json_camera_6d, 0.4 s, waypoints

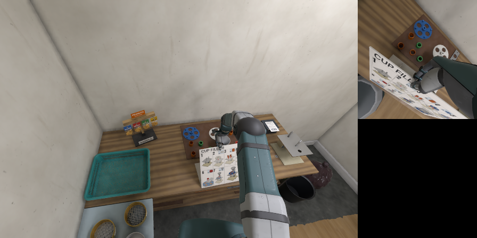R 268 191 1030, 7 98 17, -10 -16 98, 0, tips 15 40 124, 22 52 125, 4 53 125. Base. Camera 1128, 0 -69 -72
{"arm": {"position": [0.268, 0.191, 1.030], "rotation": [-0.993, 0.087, -0.082, -0.095, -0.159, 0.983], "gripper": 0.000, "thumb": [0.015, 0.040, 0.124], "index": [0.022, 0.052, 0.125], "middle": [0.004, 0.053, 0.125]}, "base": [0.000, 0.000, 0.000]}

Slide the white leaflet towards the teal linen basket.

{"arm": {"position": [0.108, 0.213, 1.009], "rotation": [-0.994, -0.080, 0.077, 0.089, -0.155, 0.984], "gripper": 0.000, "thumb": [0.020, 0.068, 0.110], "index": [0.019, 0.034, 0.116], "middle": [0.005, 0.043, 0.120]}, "base": [0.000, 0.000, 0.000]}
